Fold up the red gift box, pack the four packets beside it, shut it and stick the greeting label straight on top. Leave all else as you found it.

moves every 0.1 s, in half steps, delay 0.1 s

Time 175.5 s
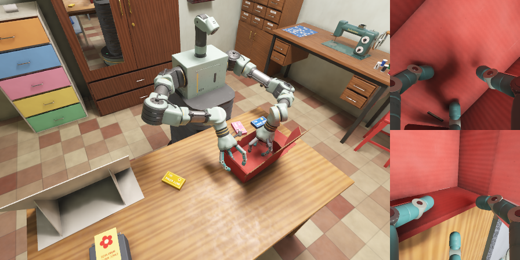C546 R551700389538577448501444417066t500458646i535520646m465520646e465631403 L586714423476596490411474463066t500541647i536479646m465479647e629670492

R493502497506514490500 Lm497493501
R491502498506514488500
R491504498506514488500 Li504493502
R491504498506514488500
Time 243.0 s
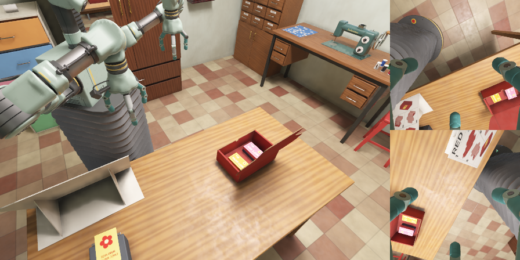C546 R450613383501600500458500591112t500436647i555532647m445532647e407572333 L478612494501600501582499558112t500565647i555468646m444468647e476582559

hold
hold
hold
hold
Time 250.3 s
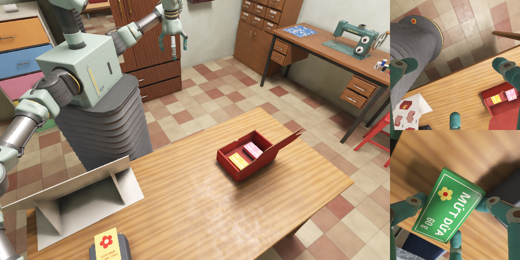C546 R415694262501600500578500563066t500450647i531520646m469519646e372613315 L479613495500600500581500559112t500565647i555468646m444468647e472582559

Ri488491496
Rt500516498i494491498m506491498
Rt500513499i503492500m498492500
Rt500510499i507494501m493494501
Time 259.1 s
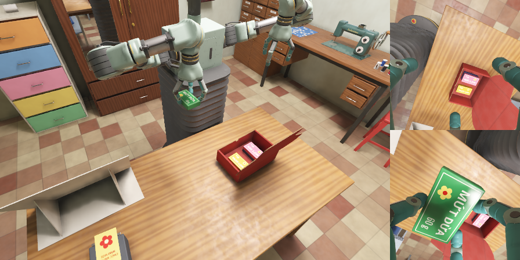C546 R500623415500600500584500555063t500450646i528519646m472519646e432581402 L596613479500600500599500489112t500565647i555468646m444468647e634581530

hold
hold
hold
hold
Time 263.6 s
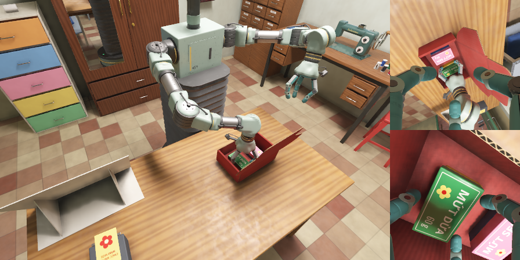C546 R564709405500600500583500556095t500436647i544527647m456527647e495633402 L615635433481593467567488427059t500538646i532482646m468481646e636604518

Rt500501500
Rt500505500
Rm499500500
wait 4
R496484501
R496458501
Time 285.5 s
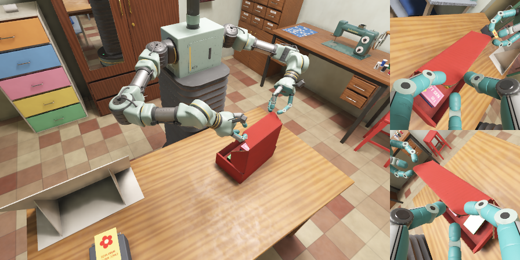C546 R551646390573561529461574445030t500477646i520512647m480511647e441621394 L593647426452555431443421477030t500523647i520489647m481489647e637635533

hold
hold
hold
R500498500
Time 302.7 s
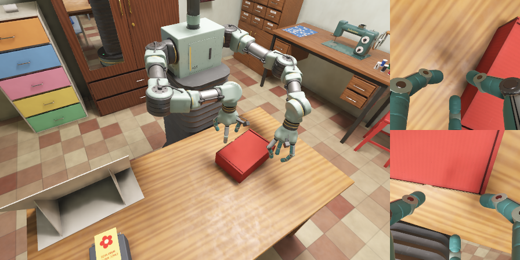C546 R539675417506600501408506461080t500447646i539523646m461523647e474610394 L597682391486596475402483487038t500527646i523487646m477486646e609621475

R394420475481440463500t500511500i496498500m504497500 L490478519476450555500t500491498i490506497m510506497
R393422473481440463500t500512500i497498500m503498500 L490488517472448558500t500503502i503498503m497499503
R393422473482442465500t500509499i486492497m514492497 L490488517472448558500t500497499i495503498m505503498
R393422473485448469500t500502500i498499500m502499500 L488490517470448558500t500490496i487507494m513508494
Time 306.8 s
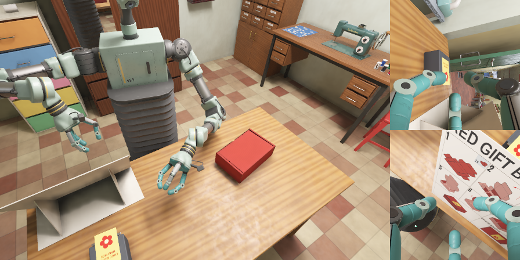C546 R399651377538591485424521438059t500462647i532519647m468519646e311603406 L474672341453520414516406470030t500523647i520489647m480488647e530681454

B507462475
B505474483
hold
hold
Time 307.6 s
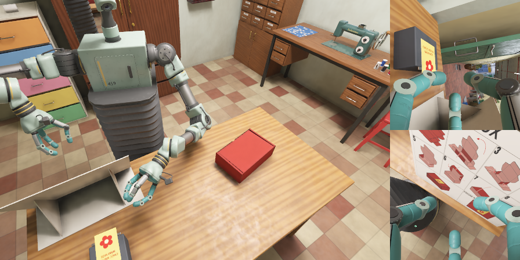C546 R378650373536592482420520443059t500462647i532519647m468519646e290603407 L450672332447519417514406469030t500523647i520489647m480488647e512681440

hold
hold
hold
hold
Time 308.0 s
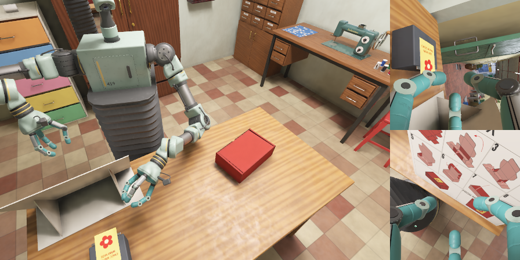C546 R376650373536591482420521444059t500462647i532519647m468519646e289603408 L448672332447520417514406469030t500523647i520489647m480488647e511681440

L495518497
L488542491
L478572483
L475588479
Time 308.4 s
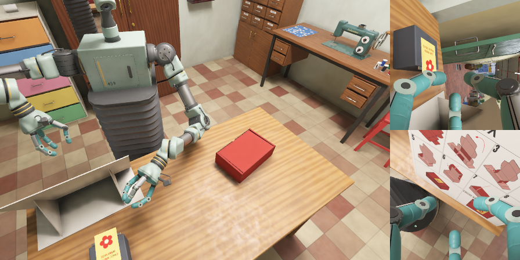C546 R376650373536591482420520443059t500462647i532519647m468519646e289603408 L448675331447520417514406469030t500523647i520489647m480488647e510682440

R500498502 L470596476
L470596476500498500500
L466582475
L464564478
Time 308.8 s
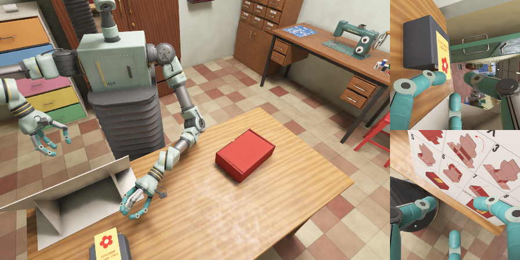C546 R376650373536591482420520444059t500462647i532519647m468519646e289603408 L443690327447520417514406469030t500523647i520489647m480488647e504685439

L462546478
L467532481
L478518487
hold
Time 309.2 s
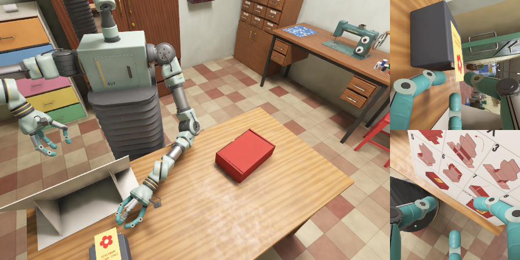C546 R376650373536591482420521444059t500462647i532519647m468519646e289603408 L437700323448520417514406469030t500523647i520489647m480488647e498685436

L498500500
hold
hold
hold
L486498491
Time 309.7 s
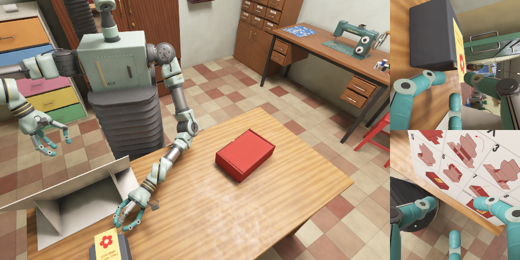C546 R376650373536591482420520443059t500462647i532519647m468519646e289603408 L436701321448520417514406469030t500523647i520489647m480488647e496685434

L471498480
L460498470
L460496470
L466496475
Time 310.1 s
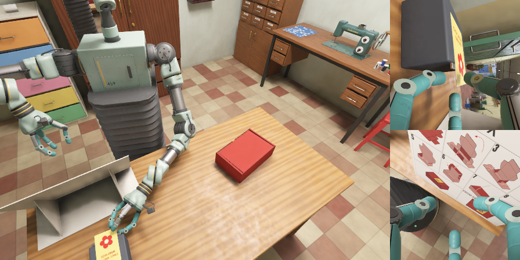C546 R376650373536591482420520444059t500462647i532519647m468519646e289603408 L431702318448519417514406469030t500523647i520489647m480488647e493684431

L473496482
L485496489
L493496496
hold
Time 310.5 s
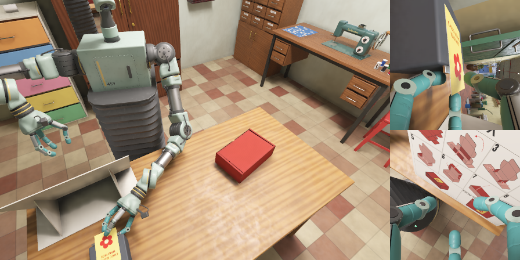C546 R376650373536591482420521444059t500462647i532519647m468519646e289603408 L427702314448520417514406469030t500523647i520489647m480488647e488682427

hold
hold
Lt500496500i496502500m503502500
Lt500495500i495503500m504503500
Lt500495500
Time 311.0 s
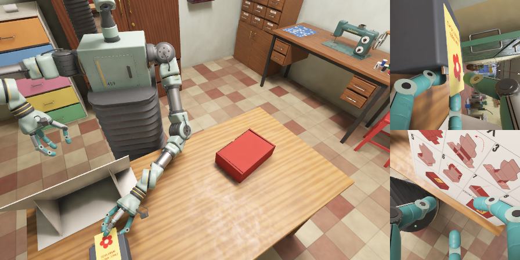C546 R376650373536591482420520443059t500462647i532519647m468519646e289603408 L427702314448520417514406469026t500521647i518489647m481489647e487682427

Lt500495500i495503500m504503500
Lt500495500i495503500m505502500
Lt500495500i495503500m505502500
Lt500495500i495503500m505502500
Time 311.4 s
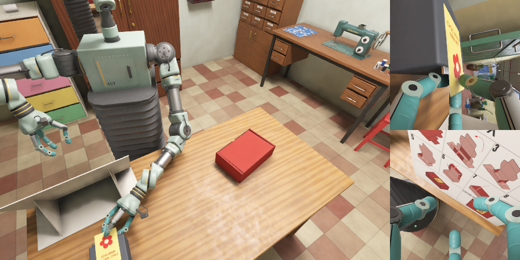C546 R376650373536591482420521444059t500462647i532519647m468519646e289603408 L427702314448520417514406469014t500514647i512493647m486492647e487682427

Lt500495500i495503500m505503500
Lt500499500i495503500m505503500
Li494503499m505504499
Lm506504499
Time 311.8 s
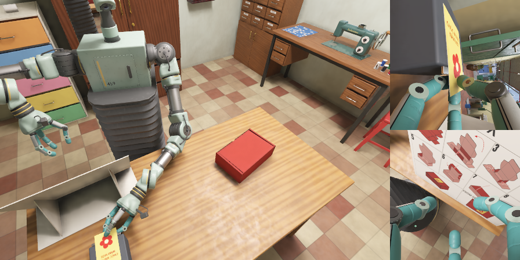C546 R376650373536591482420520444059t500462647i532519647m468519646e289603408 L427702314448520417514406469004t500512647i507496647m491494648e487682427

Lt500493497i493504496m507505496
Lt500483491i482510486m518511486
L502496501t500475484i472516475m528517475
Lt500479488i477512481m524514481
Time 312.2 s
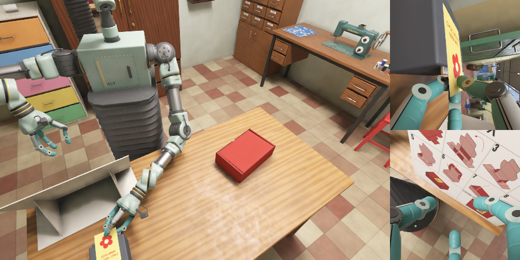C546 R376650373536591482420521444059t500462647i532519647m468519646e289603408 L426701314448519417514406469000t500510647i504499646m494496646e487682427

Lt500479487i476513480m524514480
L502496501t500477486i474514477m526516477
Lt500475484i471515474m529517474
L504494499
hold
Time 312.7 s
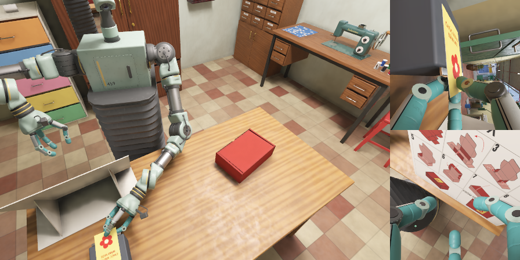C546 R376650373536591482420521444059t500462647i532519647m468519646e289603408 L426701314448519417514406469000t500509646i504499645m494496646e487682426

L504494499
hold
hold
L504496499
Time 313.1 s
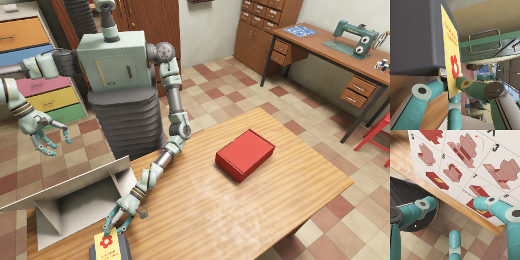C546 R376650373536591482420520444059t500462647i532519647m468519646e289603408 L426701314448520417514406469000t500508646i504498645m494496646e488682426

hold
hold
L502496501
L502490508
L500482516
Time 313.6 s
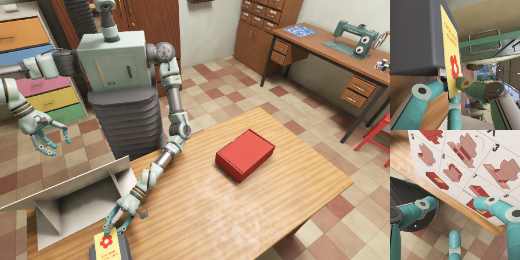C546 R376650373536591482420521444059t500462647i532519647m468519646e289603408 L426701314448520417514406469000t500508646i504498645m494496646e488681426

L502474526i471516473
L504466534e504520526
L509460537
L514452534
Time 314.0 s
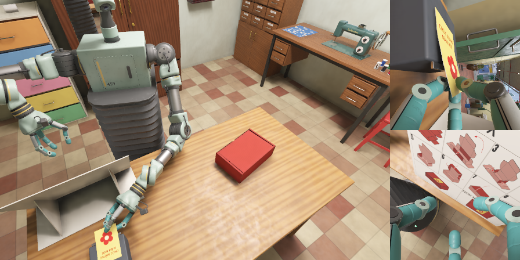C546 R376650373536591482420521443059t500462647i532519647m468519646e289603408 L427697317448520417514406469000t500508646i504499645m494496646e487685430

L518448533
L524444531
L534438531
L545432533
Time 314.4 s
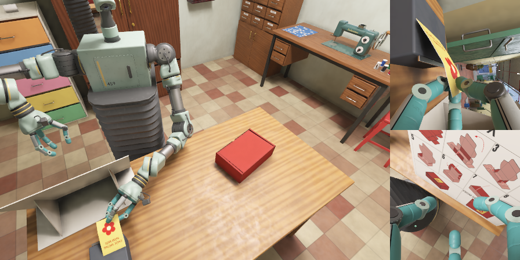C546 R376650373536591482420521444059t500462647i532519647m468519646e289603408 L430689322448520417514406469000t500508646i504499645m494496646e490687434

L555430534
L563428535
L572430535
L578434535
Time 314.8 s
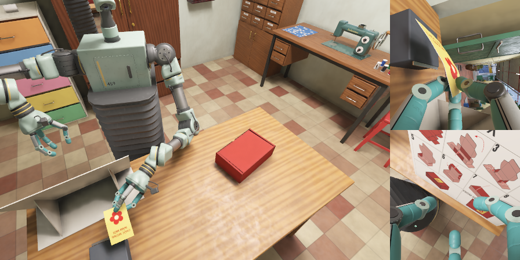C546 R376650373536591482420521444059t500462647i532519647m468519646e289603408 L439678327448520417514406469000t500508646i504499645m494496646e498686437

L576444534e578470517
L566456530
L544470521
L523484511
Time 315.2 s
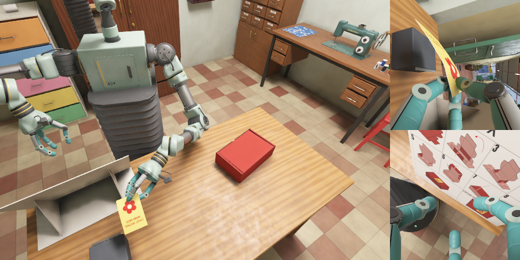C546 R376650373536591482420521444059t500462647i532519647m468519646e289603408 L450670333448520417514406469000t500508646i504499645m494496646e510682440

hold
hold
hold
hold
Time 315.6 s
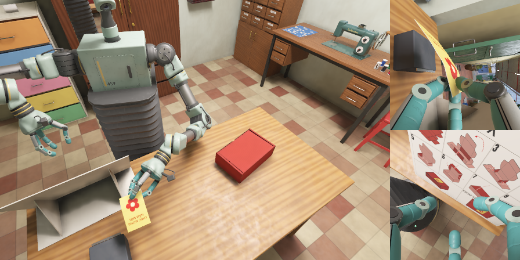C546 R376650373536591482420521444059t500462647i532519647m468519646e289603408 L452669333448520417514406469000t500508646i504499645m494496646e513681441

hold
hold
L502498501
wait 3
L500498502 B500501500
B498508505
B494522514
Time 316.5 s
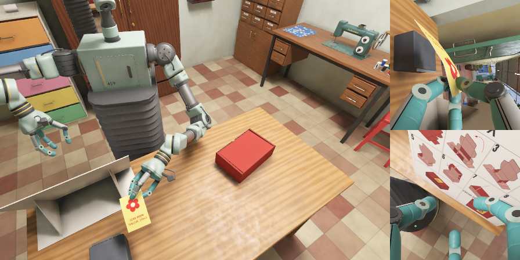C546 R376650373536591482420521443059t500462647i532519647m468519646e289603408 L452669333448520417514406469000t500508646i504499645m494496646e513681441

B490538524
B487551531
B485557535
B485557535
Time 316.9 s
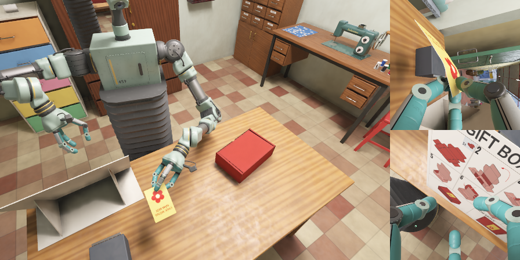C546 R399650378538591485424521438059t500462647i532519647m468519646e307603406 L477669343454520414516406470000t500508646i504499645m494496646e528681453

B487550531
B490538523
B494522513
B498512507
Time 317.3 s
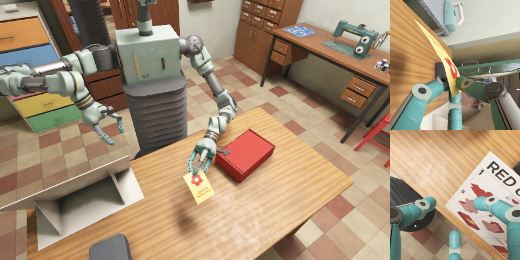C546 R425650386538592487429520432059t500462647i532519647m468519646e331603407 L506669358460519410519406472000t500508646i504499645m494496646e548681472

B499515509
B498530518
B497545526
B496556532
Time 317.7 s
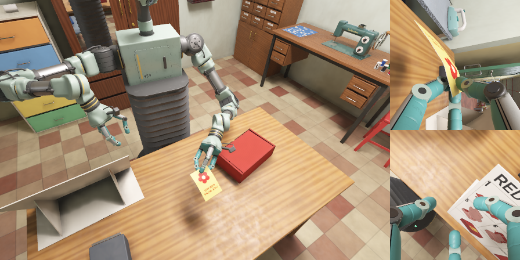C546 R433651387540591489432522430059t500462647i532519647m468519646e341603407 L515669361464521409518406471000t500508646i504499645m494496646e555681478

B495559534
B495556532
B496546526
B497532519
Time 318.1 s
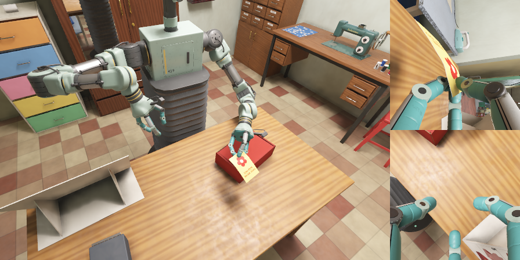C546 R469650399539592492438520424059t500462647i532519647m468519646e371603407 L553669381472519406523406474000t500508646i504499645m494496646e577681499

B498515510
hold
hold
hold
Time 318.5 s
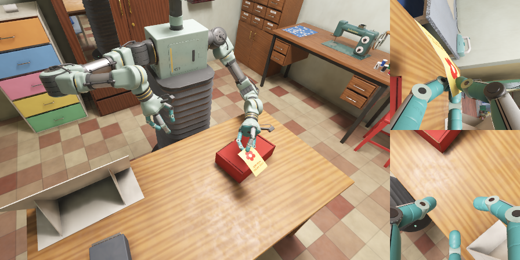C546 R474650401540591493440520423059t500462647i532519647m468519646e381604409 L558669385474520405523406474000t500508646i504499645m494496646e584681506

hold
hold
hold
hold
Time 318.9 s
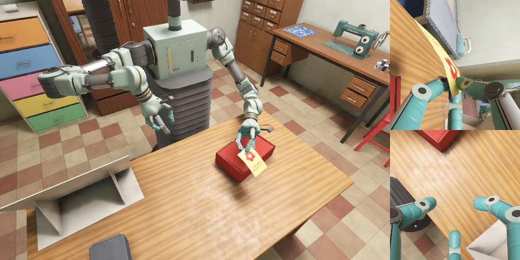C546 R474650401540591493440520423059t500462647i532519647m468519646e381603408 L559669385474520405523406474000t500508646i504499645m494496646e585681506

hold
R523504495 L504508528
R557510487500498500500 L511518555500500502500
R600520479500496500500 L521532590501500506500
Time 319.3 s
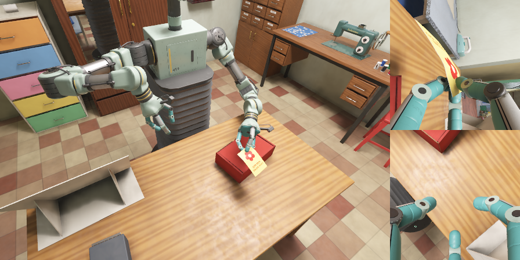C546 R476651400540591493440521423059t500462647i532519647m468519646e381603408 L559669386474520405522406474000t500508646i504499645m494496646e585681507

R631526472500494500500 L525538609
R648532466 L528544619500500508500
R653532462498494500500 L523546618502500508500
R653534462 L517548601504500509500
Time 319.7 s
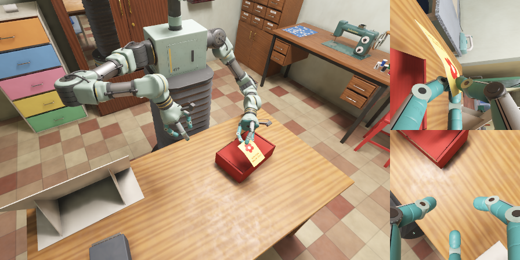C546 R497655395540592495442521421059t500462647i532519647m468519646e400604398 L563676404474519405526407474000t500508646i504499645m494496646e587684524

R653532462498494499500 L512548579509500510500
R653534460 L503546551514500515500
R655534460500494498500 L499538531521500518500e513488520
R653534460500494498500 L494528518523500521500
